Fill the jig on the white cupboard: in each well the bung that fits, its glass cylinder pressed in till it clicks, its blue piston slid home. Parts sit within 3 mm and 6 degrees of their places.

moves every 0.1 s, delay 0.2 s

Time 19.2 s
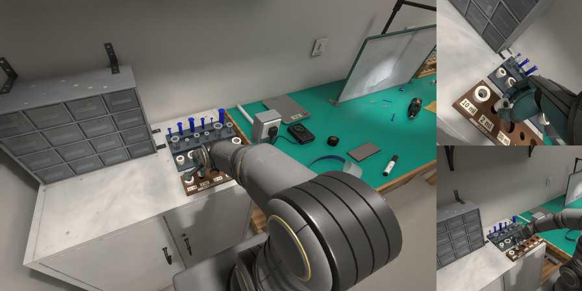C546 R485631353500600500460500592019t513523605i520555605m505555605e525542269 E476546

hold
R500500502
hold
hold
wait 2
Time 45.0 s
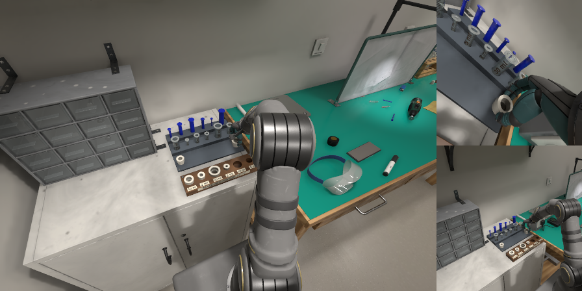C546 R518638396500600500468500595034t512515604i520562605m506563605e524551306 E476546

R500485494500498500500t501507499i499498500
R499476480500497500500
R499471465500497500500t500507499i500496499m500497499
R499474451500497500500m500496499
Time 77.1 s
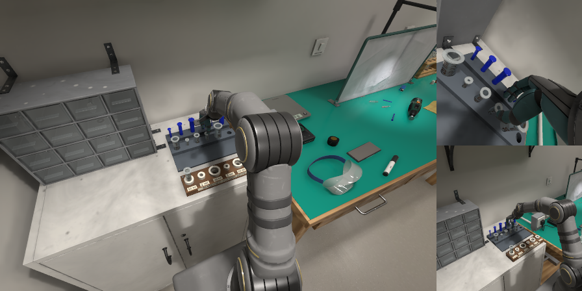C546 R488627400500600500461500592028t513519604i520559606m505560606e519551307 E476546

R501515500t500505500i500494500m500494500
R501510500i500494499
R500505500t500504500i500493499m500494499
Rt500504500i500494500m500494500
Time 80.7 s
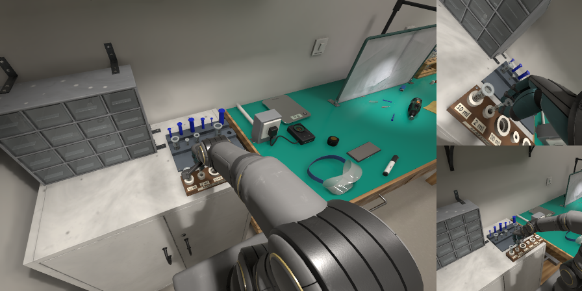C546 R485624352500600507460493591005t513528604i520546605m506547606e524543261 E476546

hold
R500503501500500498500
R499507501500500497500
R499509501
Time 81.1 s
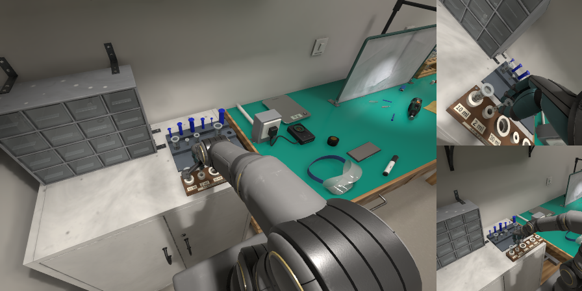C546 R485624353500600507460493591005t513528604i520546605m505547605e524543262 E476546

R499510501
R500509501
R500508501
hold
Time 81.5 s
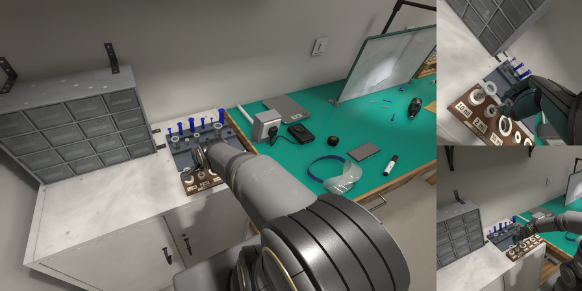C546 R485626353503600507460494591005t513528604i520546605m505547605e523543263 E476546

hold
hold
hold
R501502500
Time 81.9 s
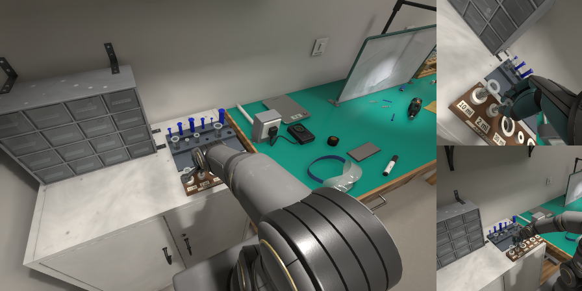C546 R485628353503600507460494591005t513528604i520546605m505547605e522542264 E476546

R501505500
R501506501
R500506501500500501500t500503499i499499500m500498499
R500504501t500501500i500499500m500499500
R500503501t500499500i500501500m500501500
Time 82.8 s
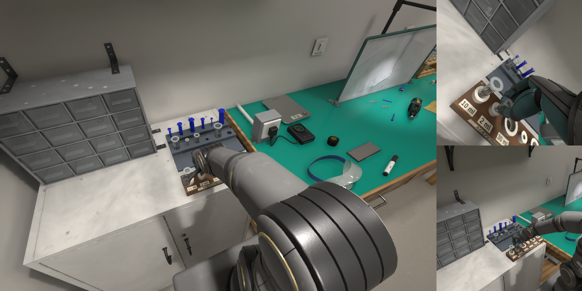C546 R485630353502600507460494591008t513527604i520547605m505548605e522542266 E476546

Rt500490500i500513500m500512500
R500498500t500493500
R500492500
R500485500t500499500
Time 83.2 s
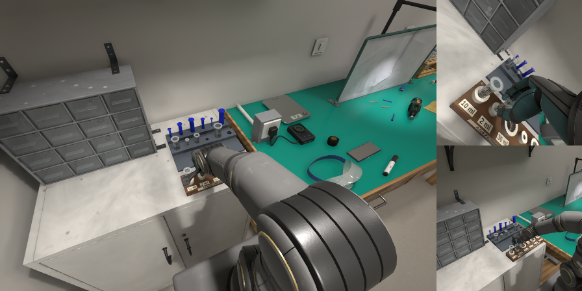C546 R485630353502600507460494591021t513521605i520554605m505555605e522542266 E476546

R501482501
R501482501499500500500t500505500i500497500m500497500
R501487501496500501500t500506500i500495500m500495500
R502491501493500502500i500495500m500495500
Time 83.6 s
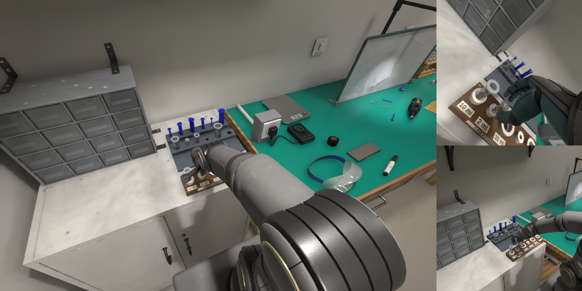C546 R485627352502600507460494591031t513517604i520561605m505561605e523542263 E476546

R501494501493500502500t500505500i500495500m500495500
R501496501i500495500m500495500
Rt500504500i500495500m500495500
Rt500504500i500495500m500495500
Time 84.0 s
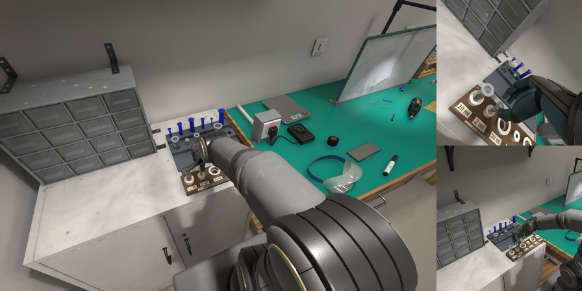C546 R486623352500600502460499592019t513523604i520555605m505556605e524543263 E476546

Rt500504500i500495500m500495500
Rt500504500i500494500m500495500
R501502501t500505500i500494500m500495500
R501503501t499505500i500494500m500495500
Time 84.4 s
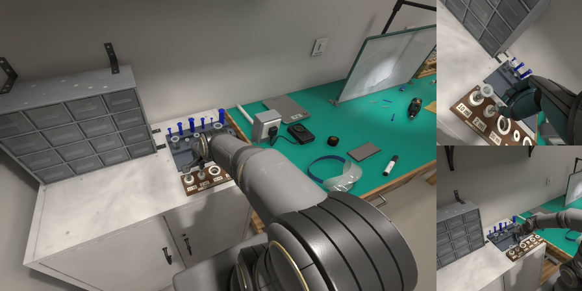C546 R486623352500600500460500592009t513528605i520549606m505549606e525542263 E476546

R500505501t499505500m500495500
R500506501t500504500m500499500
R500508501t501505499i499497499m500497499
R501511500t501505498m500497498
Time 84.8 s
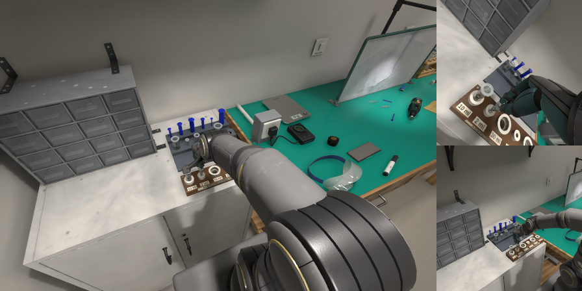C546 R486623352500600500460500592000t513533605i521543606m505543606e525542264 E476546

R501513500t500503499m500497499
R501513499t500503499
R501514499t500505498i499497499m500497499
hold
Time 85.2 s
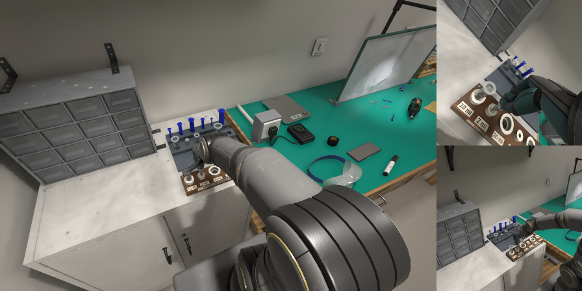C546 R486626352500600500460500592000t513536604i520542605m505542605e524542265 E476546

R500507500
R500500501i499498499m500498499
R500494501t501502499i500502500m500501499
R500488501t500497500i500505500m500505500
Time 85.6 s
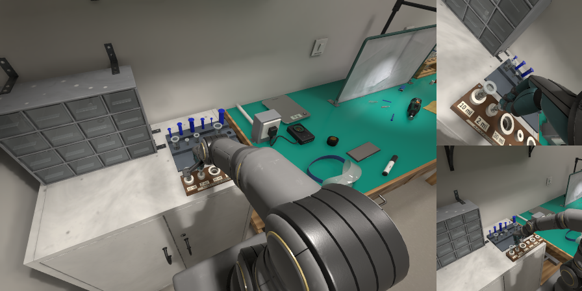C546 R486631355499600501461499592000t513536604i520541605m505541605e524547268 E476546

R500488501t500494501i501508501m500507501
Rt500494501i500506500m500506501
hold
hold
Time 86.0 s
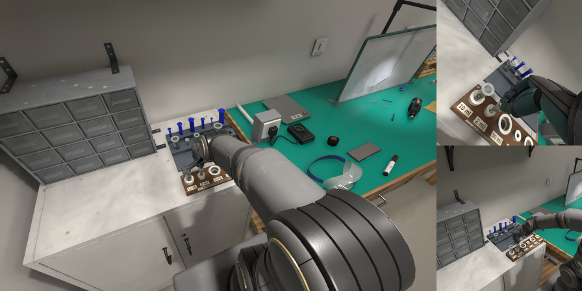C546 R486623352500600500460500592000t513534604i520546605m505546605e525542264 E476546

hold
hold
R502498508t500495500i500505500m500505500
R505497517t500489500i500510500m500511500
R509494533t500485500i500515500m500515500
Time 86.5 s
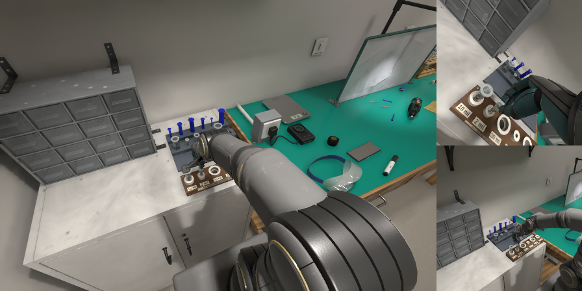C546 R486623352500600500460500592007t513530605i520549605m505549606e525542264 E476546

R512492546t500486500i500514500m500514500
R515491556
R516491560
R517492562
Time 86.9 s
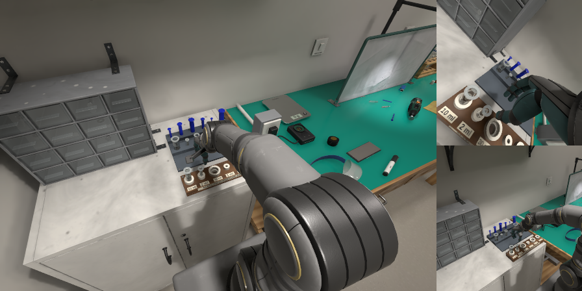C546 R488621361500600500460500592035t513516605i520564605m505564606e524542271 E476546

R517492562
R518494563
R517496562
R516501557
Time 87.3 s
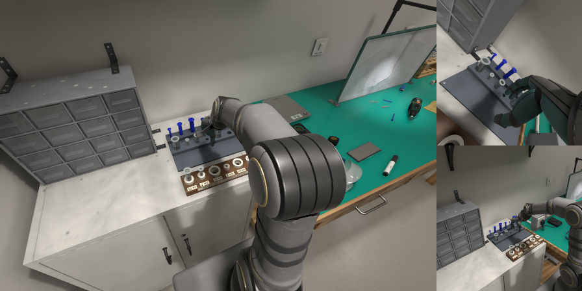C546 R493618380500600499460501592044t513511605i520568605m505568606e521543286 E476546

R514505550e503519543
R510509536
R506510522
R502508510
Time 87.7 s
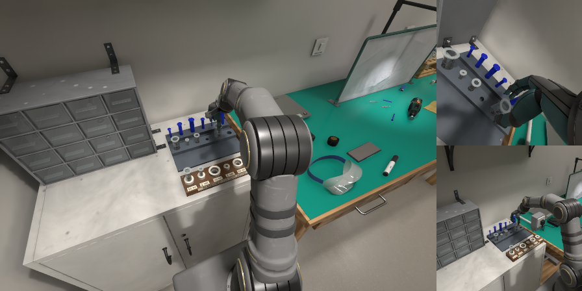C546 R498618399500600499460501592044t513511605i520568605m505568606e520549302 E476546

hold
hold
hold
hold
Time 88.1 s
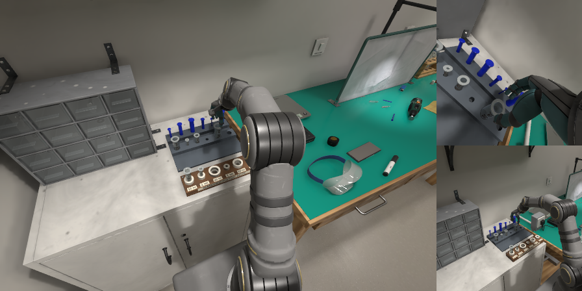C546 R500621405500600500460500592044t513511605i520568605m505568606e521552308 E476546

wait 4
R501506499
R501513499
R501519499
R500519500t500504500i500497500m500497500
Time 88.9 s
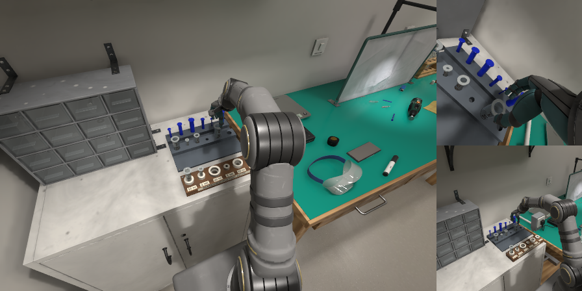C546 R500622405500600500460500592044t513511605i520568605m505568606e521552308 E476546

R500515500t500506500i500495500m500495500
R500511500t500506500i500495500m500495500
Rt500505500i500495500m500494500
Rt500505500i500495500m500494500
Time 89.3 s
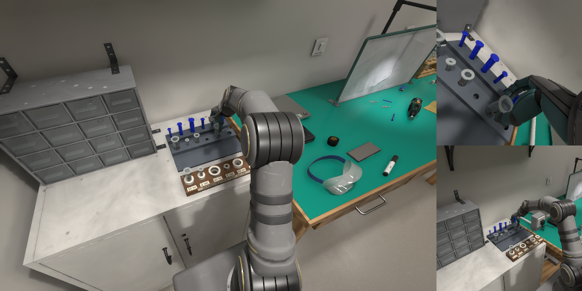C546 R500627405500600500460500592036t513515605i520564605m505564606e522553309 E476546

Rt500505500i500495500m500494500
Rt500505500i500495500m500494500
Rt500501500i500495500m500499500
R501498500i500495500
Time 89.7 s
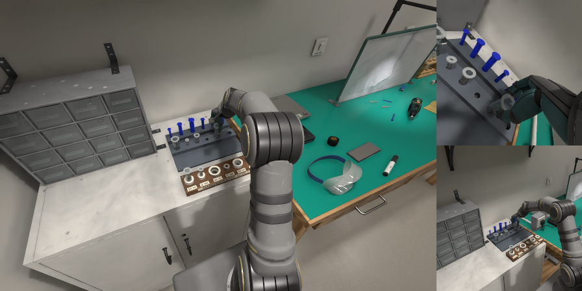C546 R500629405500600500460500592025t513521605i520558605m505558606e522553310 E476546

R501493500t500505499i499499500m500497499
R501486500t501508498i499499499m500496498
R500474500t501507498m500496499
R500465498501500501500t500505499
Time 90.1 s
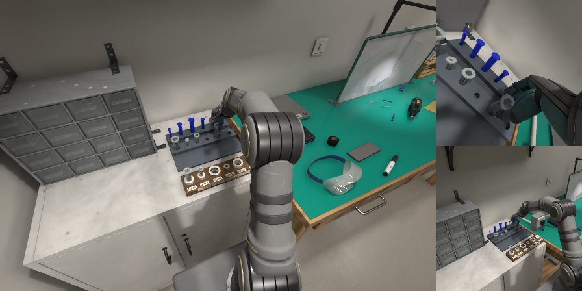C546 R500627405500600500460500592024t513520605i520556606m505557606e522553309 E476546

R500463489
R499468477
R498477460
R497485447500500500500
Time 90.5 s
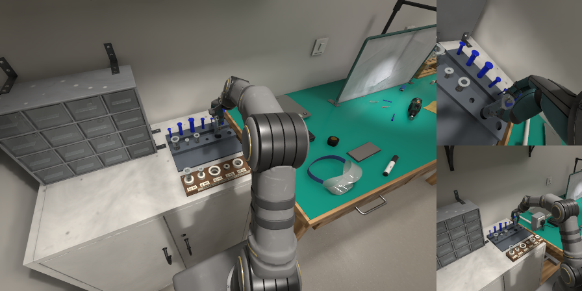C546 R500619404499600501460499592023t513521605i520557605m505557606e522551306 E476546

R496491438
R496496435
R496501434500500500500t500506499
R496505435i500498500
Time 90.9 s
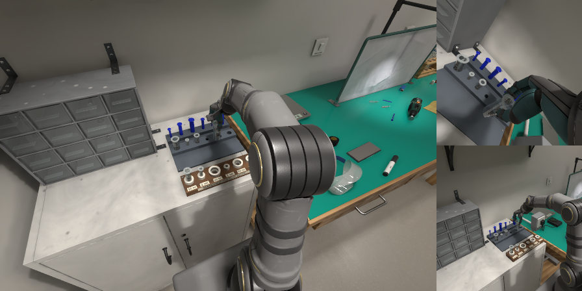C546 R499612386499600502460498592023t513521605i520557605m505557606e522544291 E476546

R497509440500500501500
R497512447
R498514462500500501500i500497499m500496498
R499513477500500500500
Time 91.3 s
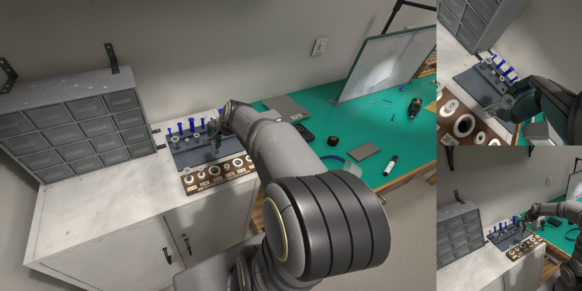C546 R497613365499600503460497592023t513522605i520557606m505557606e524542271 E476546

R500510489
hold
hold
R500500501t500505499i500499500m500497499
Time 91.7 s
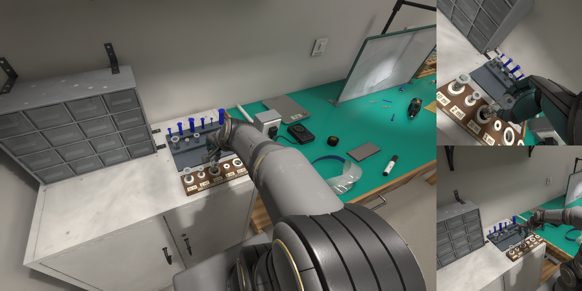C546 R497617357498600504460496592023t513521605i520556605m506557605e525543262 E476546

hold
hold
hold
hold
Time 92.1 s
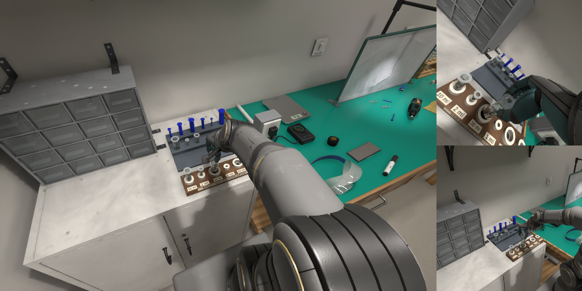C546 R497618357498600503460496592023t513522605i521557605m506557605e525543261 E476546

R500500502
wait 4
R500503500
R500507500501500500500
R500509500
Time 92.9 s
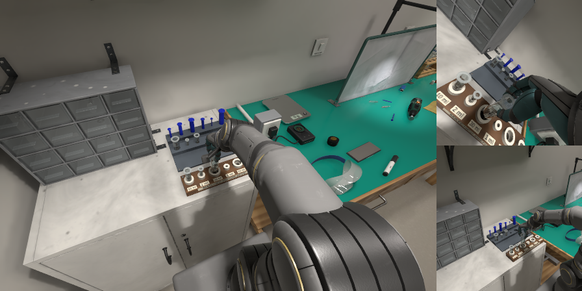C546 R497618357498600503460496592023t513522605i521557605m506557605e525543262 E476546

R500510501
R500509501
R500508501
hold
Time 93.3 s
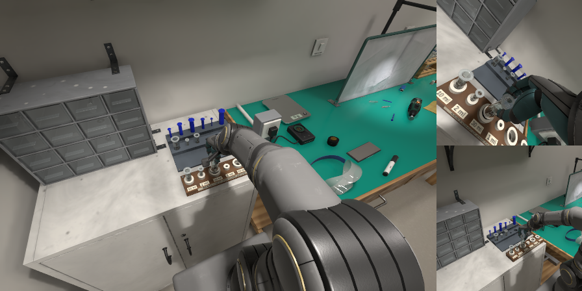C546 R497621357498600504460496592023t513522605i521557605m506557605e525543262 E476546

hold
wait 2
R500502501
R500504501
R500506500499500499500
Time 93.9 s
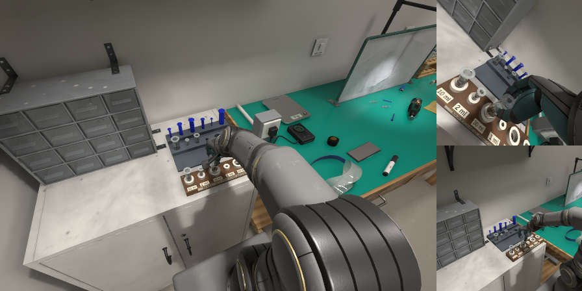C546 R497622357498600504460496592023t513522605i521557605m506557605e525542264 E476546

R500505500t501503499
R500504500t500501500i500499500m500499500
R500503501t500499500i500501500m500501500
Rt500499500i500502500m500502500
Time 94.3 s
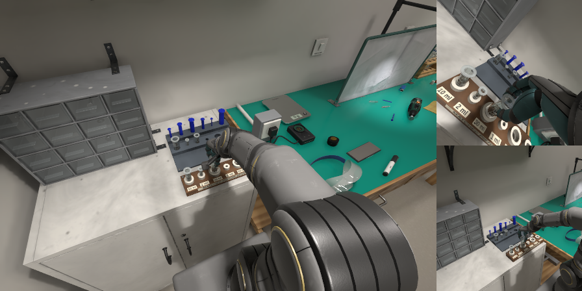C546 R497624357499600504460496592023t513521605i521557605m506557605e525542264 E476546

Rt500498500i500503500m500502500
Rt500497500i500503500m500503500
Rt500495500i500505500m500505500
R500499501t500490500i500509500m500509500
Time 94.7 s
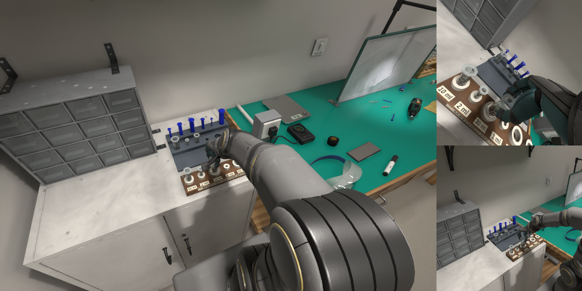C546 R497624357499600503460497592027t513520605i521559605m506559606e525542265 E476546

R500497501t500492500
R500492501i499505500
R500486501
R500483501
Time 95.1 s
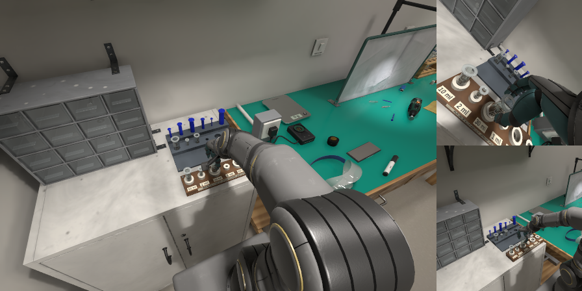C546 R497624357499600503460497592043t513511605i521567606m506567606e525542265 E476546

R501483501t500505500i500497500m500497500
R501487501498500500500t500510500i500491500m500491500
R502491501497500499500t500513500i500488500m500487500
R501494501497500499500t500511500i500488500m500488500
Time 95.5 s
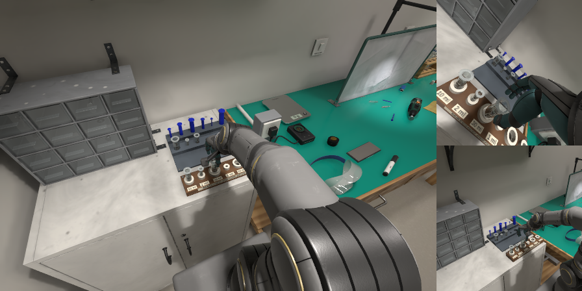C546 R497619357499600503460497592045t513511605i520568606m506568606e525543262 E476546

Rt500504499i500497499m499497499
R500498501499500500500i500498500m500497500
R500499501t500499500i500499500m500498500
Rt500504499i500496499m500496499
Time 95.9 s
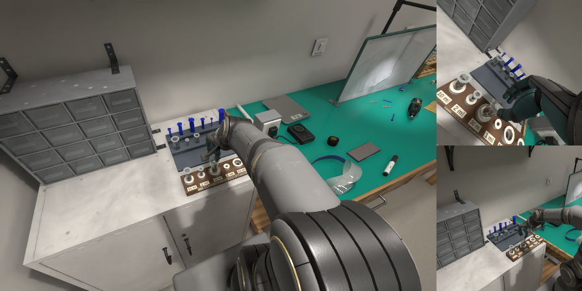C546 R497617357500600501460499592020t513523605i520555605m506555606e524543262 E476546

R500500501t500500501i500498500m500499500
R500502501t500500501m500499500
R500503501t500503499i500498500m500498499
R500505501t500502500i500499500m500500499
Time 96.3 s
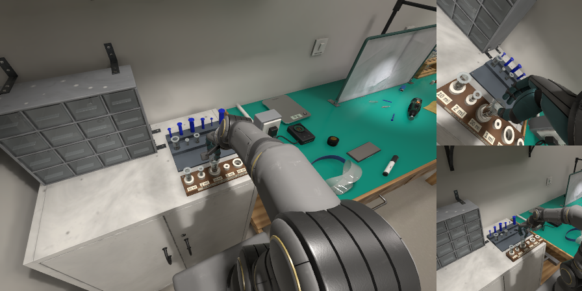C546 R497617357500600500460500592016t513524604i520553605m506553605e524543262 E476546

R500505501m500501500
R501508500i500501500
R501511500
R501513499
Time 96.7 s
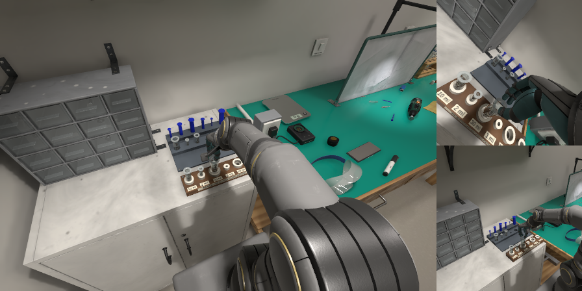C546 R497618357500600500460500592015t513525604i520553605m506553604e524543263 E476546

R501513500
R501514499
hold
R500507500i500501501m500501501
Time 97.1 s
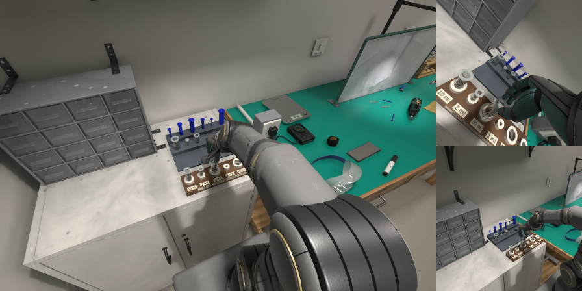C546 R497620357500600501461498592015t513525605i520553605m506553605e524542264 E476546

R500500501t500499500i500503501m500503501
R500493501i500504501m500504501
R500488501t500498499
R500488501t500499500
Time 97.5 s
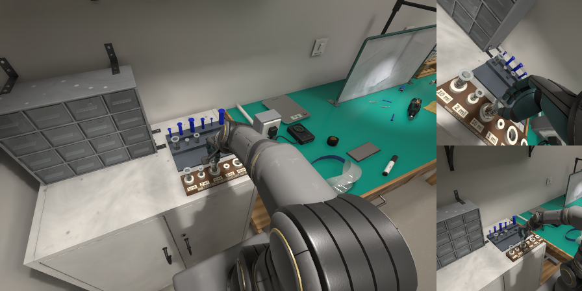C546 R497620358499600501461499592015t513525605i520553605m505553605e524543264 E476546

Ri501500500m500499500
Ri500499500m500499500
R500499501
hold
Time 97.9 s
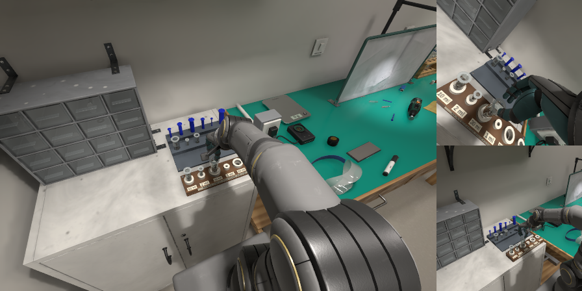C546 R497617357500600500460500592020t513523604i520556606m506556605e524543262 E476546

hold
R494500506t500495500i500505500m500505500
R485499513t500490500i500510500m500510500
R471499524
R459498533
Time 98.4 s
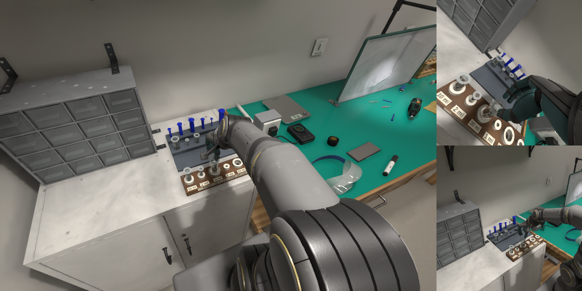C546 R496617358500600500460500592025t512521605i520558606m506558605e524543263 E476546

R451499540
R447500543
R446502544
R446504543
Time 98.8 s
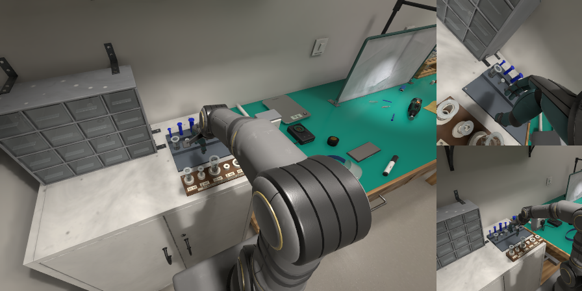C546 R485616367500600500460500592039t512514605i520565606m506565605e522542274 E476546

R449508540
R455512536
R468515526
R480514516
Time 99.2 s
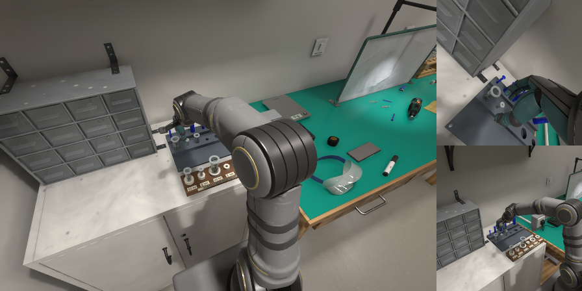C546 R466618382500600500460501592039t512514605i520565606m506565605e518545293 E476546

R492510507
R497505503
hold
hold
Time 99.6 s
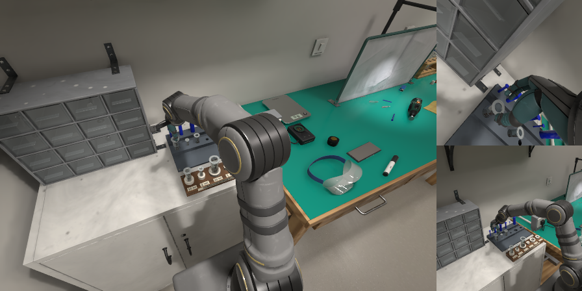C546 R459622387500600500460500592039t512513605i520565606m506565605e513550302 E476546

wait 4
R501499500
hold
hold
R501506500
R501513500
R501519500
